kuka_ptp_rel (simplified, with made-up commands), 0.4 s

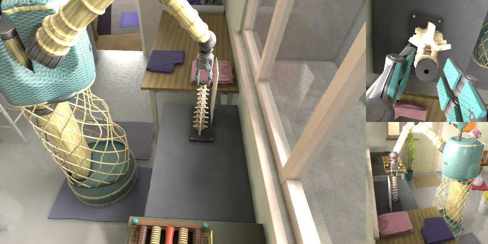R joints 134 16 15 100 146 41 137, 769 -222 410, 0 0 -100, -94 35 0, 46. Torso joints 814. Base. Camera 462 -1223 1171, 13 68 -72, 98 -19 0

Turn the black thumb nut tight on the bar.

PTP_REL {A1 -3.11, A2 7.74, A3 8.61, A4 -0.30, A5 -12.93, A6 6.19, A7 -36.79}
